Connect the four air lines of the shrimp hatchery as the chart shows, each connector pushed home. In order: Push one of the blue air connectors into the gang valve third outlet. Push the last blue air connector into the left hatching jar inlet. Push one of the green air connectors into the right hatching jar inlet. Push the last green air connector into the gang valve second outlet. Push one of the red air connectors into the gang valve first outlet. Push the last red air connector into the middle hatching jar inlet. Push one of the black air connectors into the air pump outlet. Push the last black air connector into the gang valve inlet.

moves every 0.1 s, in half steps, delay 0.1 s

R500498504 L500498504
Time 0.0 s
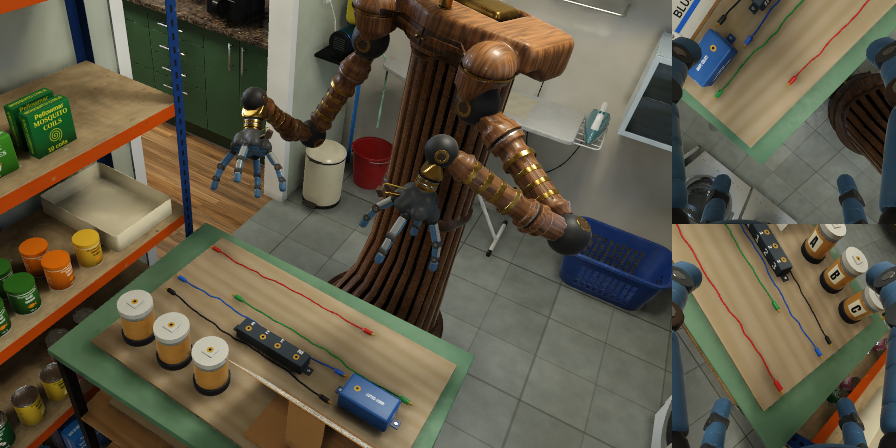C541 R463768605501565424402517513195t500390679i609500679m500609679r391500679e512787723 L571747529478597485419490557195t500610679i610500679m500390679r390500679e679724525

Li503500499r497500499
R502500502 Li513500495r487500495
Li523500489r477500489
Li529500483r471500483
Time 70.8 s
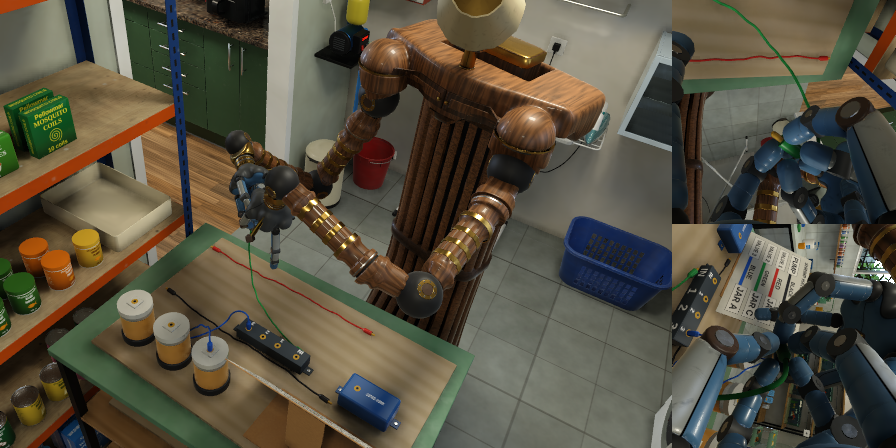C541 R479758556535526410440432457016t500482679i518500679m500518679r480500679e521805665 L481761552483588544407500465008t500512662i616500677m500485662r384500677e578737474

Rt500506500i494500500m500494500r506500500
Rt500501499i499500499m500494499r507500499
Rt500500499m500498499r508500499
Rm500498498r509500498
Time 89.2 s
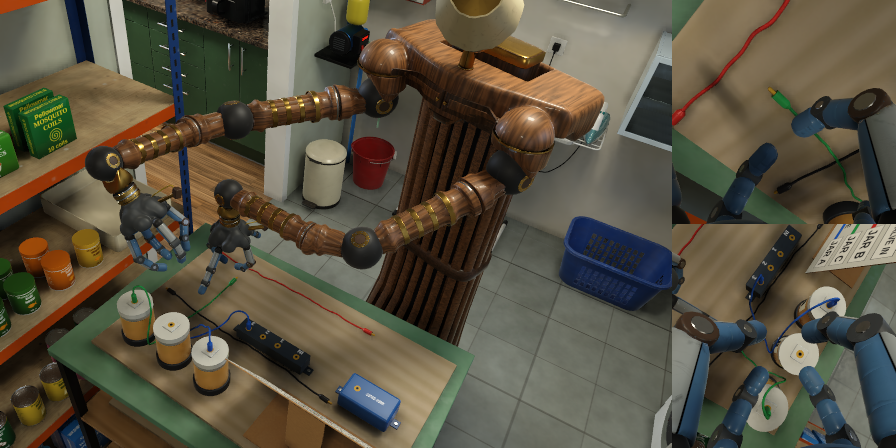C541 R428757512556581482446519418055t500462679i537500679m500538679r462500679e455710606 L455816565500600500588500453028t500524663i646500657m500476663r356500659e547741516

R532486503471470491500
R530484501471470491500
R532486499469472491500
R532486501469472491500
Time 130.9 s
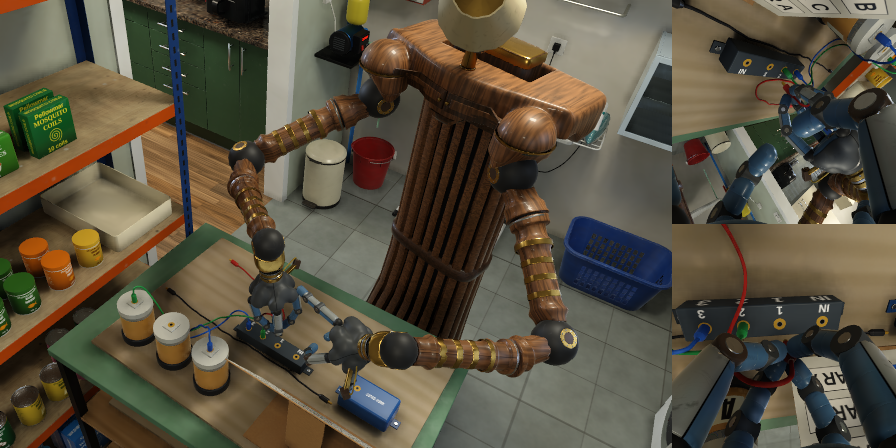C541 R495807501512599491521489403006t500491676i518500674m499516674r491501678e463744608 L523785472444564553429497429029t500524663i646500658m500476663r356500659e662755462

hold
hold
hold
Rm505475483 L500496504
Rr537498468 L502496504
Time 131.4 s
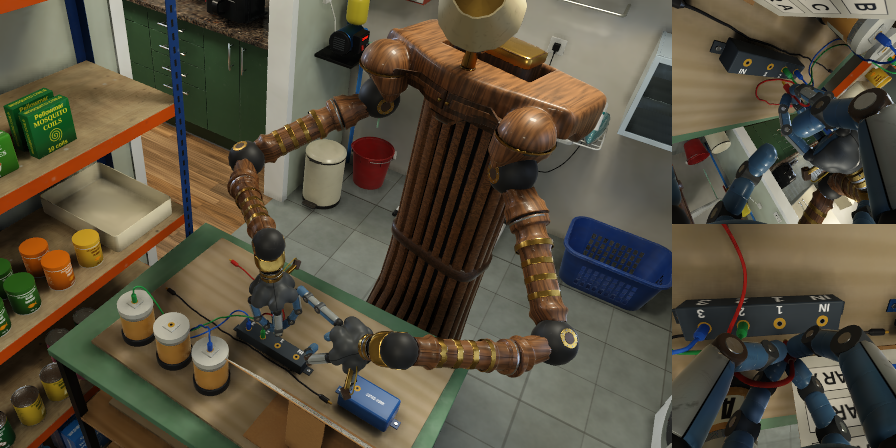C541 R495807501512599491521489403006t500491676i518500674m499516674r491501678e463744608 L523785472444564553429497429029t500524663i646500658m500476663r356500659e662755462

hold
hold
hold
R502514504502500500500r538498468
R502528504504500502500
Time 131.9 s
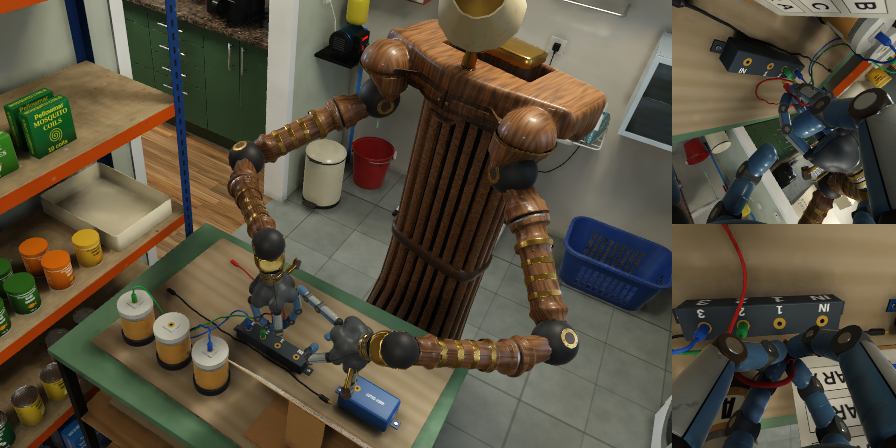C541 R495808501512599492521489403006t500491676i518500674m499516674r491501678e463744608 L523784472444564553429497429029t500524663i646500658m500476663r356500659e662755462

R500534502
R500534502
R500530504r538498467
R500524504
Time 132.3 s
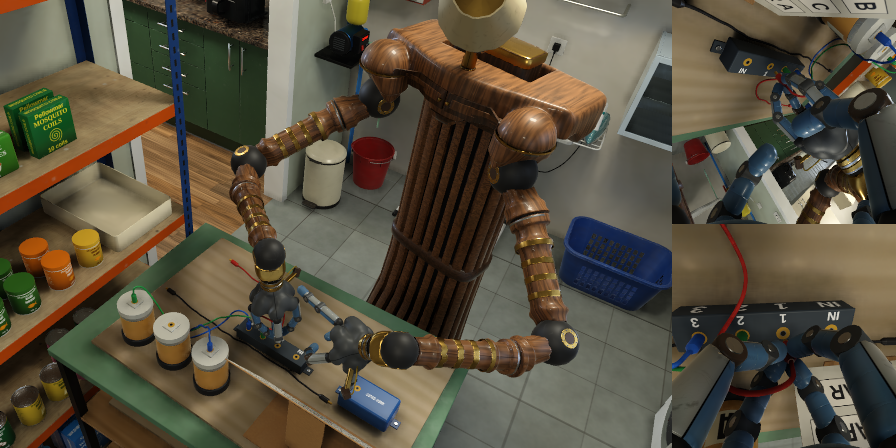C541 R495816501511599493521491403006t500491676i518500674m499516674r491501678e465748608 L523784472444564553429497429029t500524663i646500658m500476663r356500659e662755462

R500516504m506475483
R502510504
R502508502i477505486
R500510502
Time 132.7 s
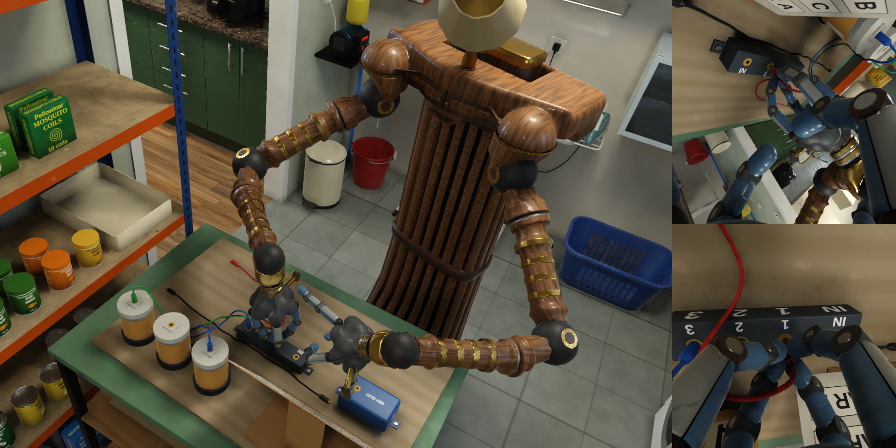C541 R495819501511599493521491403006t500491676i518500674m500516674r491501678e465750608 L523784472444564553429497429029t500524663i646500658m500476663r356500659e662755462

hold
hold
hold
R500506504
R500510504r539498466
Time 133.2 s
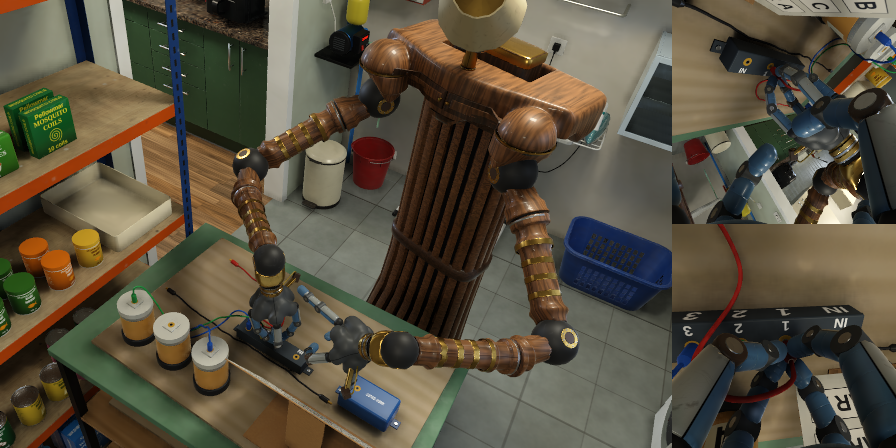C541 R495820501511599493521491403006t500491676i518500674m500516674r491501678e466750608 L523784472444564553429497429029t500524663i646500658m500476663r356500659e662755462

R500514502e503500494
R500518502
R502524504
R502528504m505475484
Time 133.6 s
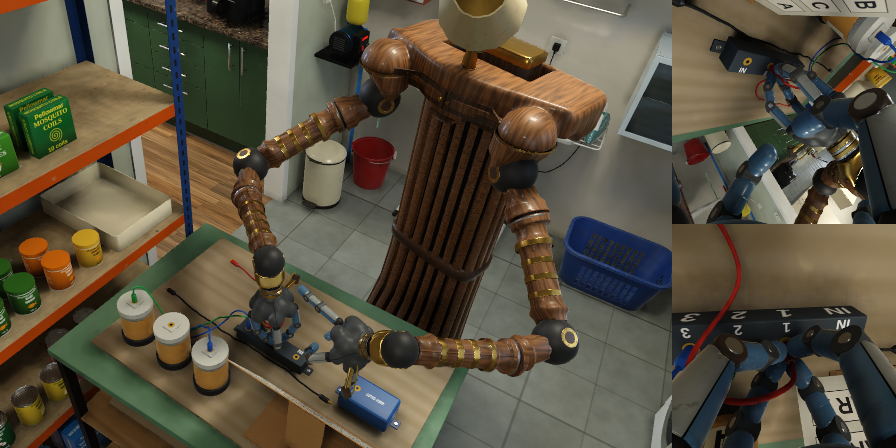C541 R495822501511599492521490403006t500491676i518500674m500516674r491501678e466750608 L523784472444564553429497429029t500524663i646500658m500476663r356500659e662755462

R500522502t500520486i474500482m500474482r535499472
R502520502
R502510502
R502502502
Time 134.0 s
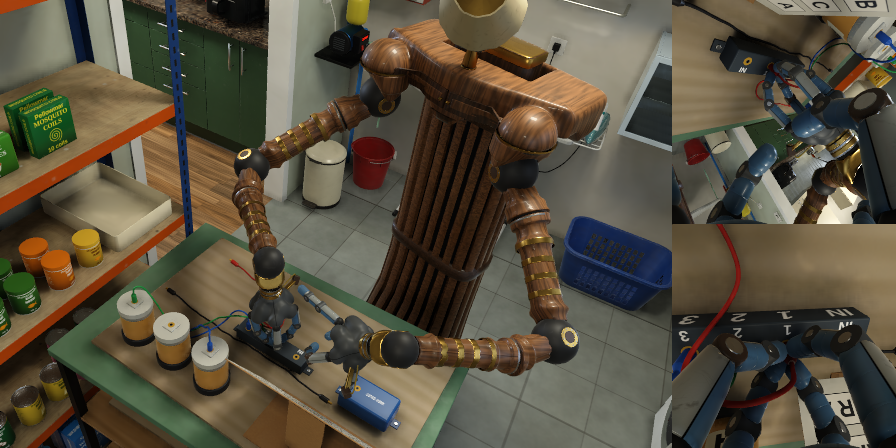C541 R495822501511599492521490403005t500491675i517500674m498516674r491502678e466751608 L523784472444564553429497429029t500524663i646500658m500476663r356500659e662755462

R502496502m502474482
R502492502
hold
hold
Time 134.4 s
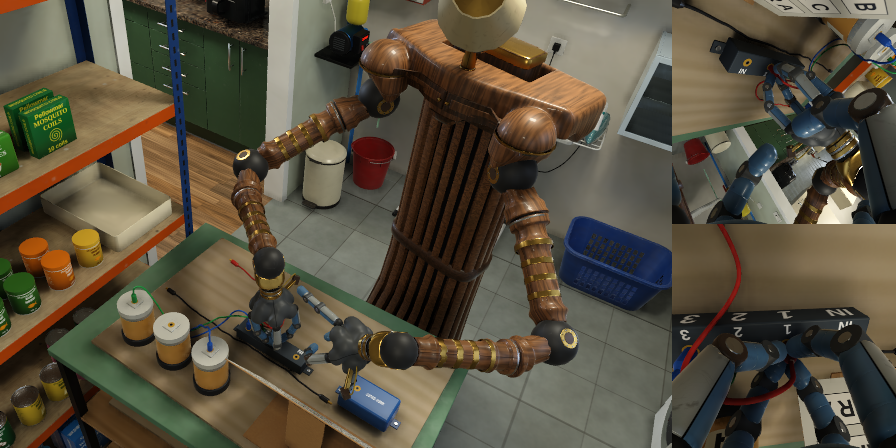C541 R495822501510599493521491403005t500491676i517499674m498516674r491501678e466750608 L523784472444564553429497429029t500524663i646500658m500476663r356500659e662755462

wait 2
R502496502t500516490i480501488m502480487r528499480
R502498502t500505497i493500496m501493496r510500494
Rt500499500i501500500m500501500r499500500
Rm500501500
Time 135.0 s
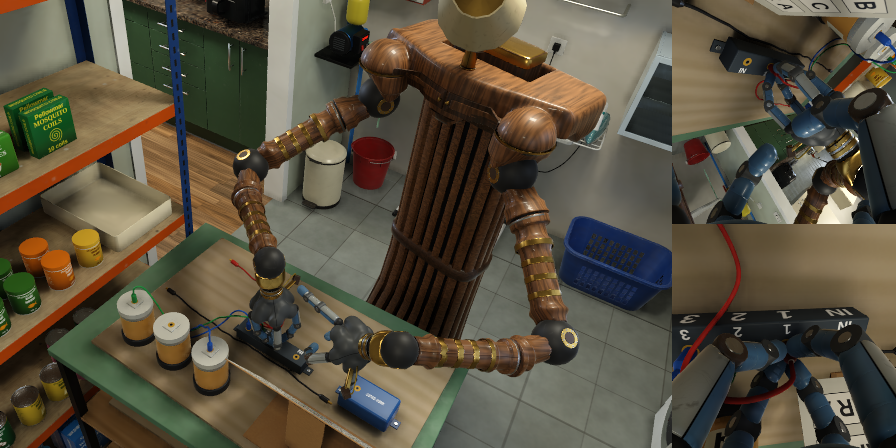C541 R495822501510599493521491403008t500490677i519499674m498518675r489501679e466750608 L523784472444564553429497429029t500524663i646500658m500476663r356500659e662755462

Rt500499499i501500499m500501499r499500499
R500500504t500498499i502500499m500502499r499500499
Rt500492500i507500501m501507501r494500499
R500496504t500486502i514501503m502513503r485499500
R500480502i512501504m502511504
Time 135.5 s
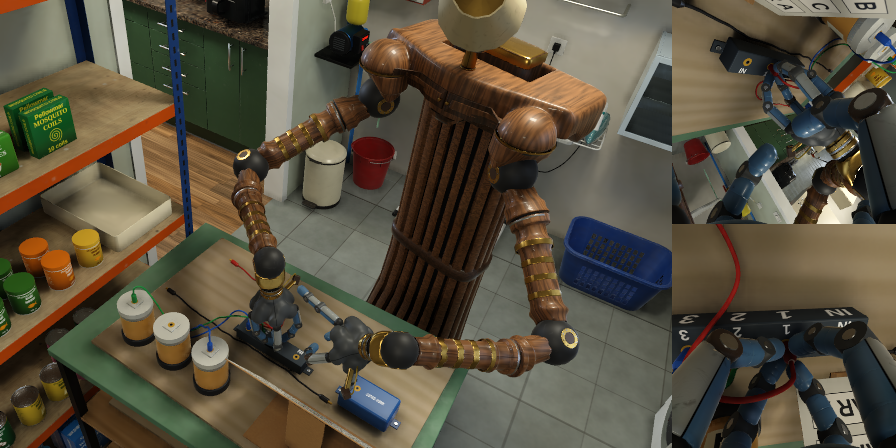C541 R495822501511599493521491403020t500483676i524499675m498523675r485501678e466751608 L523784472444564553429497429029t500524663i646500658m500476663r356500659e662755462

R500462502t500493502i507501503r490499501e491478491
R500450504t500497501i501500502m500501502
R500442504i498500501m500499501
R500430502i497500500m500497500
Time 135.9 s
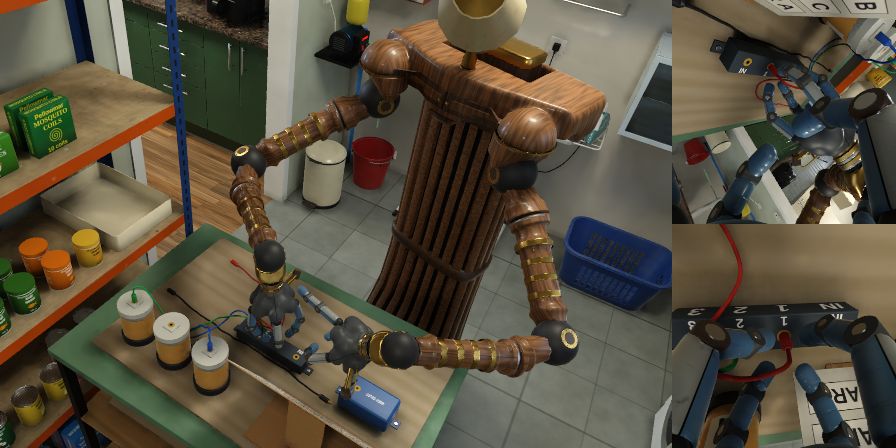C541 R495813501510599493521490403038t500473679i533500678m500531679r473500679e463746608 L523784472444564553429497429029t500524663i646500658m500476663r356500659e662755462

R500420504t500495500i501500500m500501500r495500500
R487416507t500490500i508500500m500508500r490500500e485456494
R473418511t500491500i507500500e482450500
R458420516
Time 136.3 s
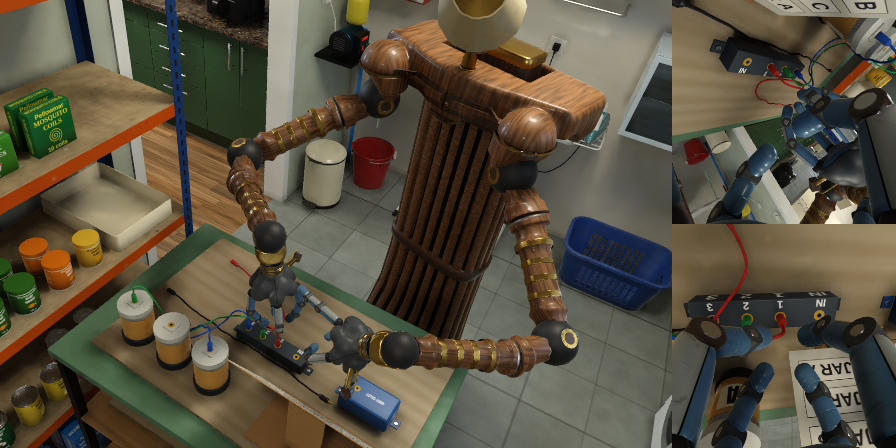C541 R493795501510599492521490403049t500466679i536500678m500534679r467500679e460736608 L523784472444564553429497429029t500524663i646500658m500476663r356500659e662755462

R450426519t500498500r497500500 L500498504
R448430521
R448428521
R448428519e487456507
